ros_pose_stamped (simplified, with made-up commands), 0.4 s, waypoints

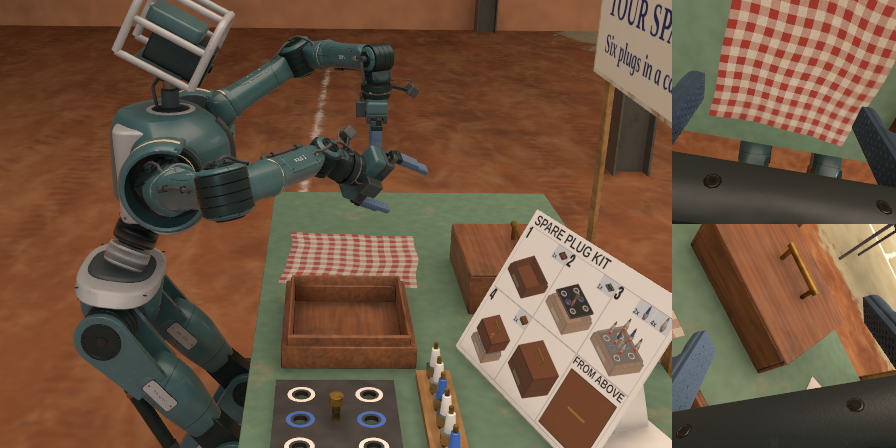R 507 -141 253, 79 44 -44, 58 -27 77, 110. L 466 135 252, 0 0 -100, 0 -100 0, 110. Base. Camera 347 -1848 841, 2 93 -36, 100 -1 1
right_pose: {position: {x: 0.5067, y: -0.1415, z: 0.2528}, orientation: {x: 0.608, y: 0.590, z: 0.512, w: 0.138}}
right_gripper: {position: 0.1100}
left_pose: {position: {x: 0.4658, y: 0.1351, z: 0.2524}, orientation: {x: 1.000, y: 0.000, z: 0.000, w: 0.000}}
left_gripper: {position: 0.1100}
base: {forward: 0.0000, left: 0.0000, turn_left: 0.000}

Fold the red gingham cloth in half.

right_pose: {position: {x: 0.4613, y: -0.1485, z: 0.1922}, orientation: {x: 0.859, y: 0.375, z: 0.349, w: -0.010}}
left_pose: {position: {x: 0.4659, y: 0.1349, z: 0.2526}, orientation: {x: 1.000, y: 0.000, z: 0.000, w: 0.000}}
base: {forward: -0.0001, left: 0.0000, turn_left: 0.000}
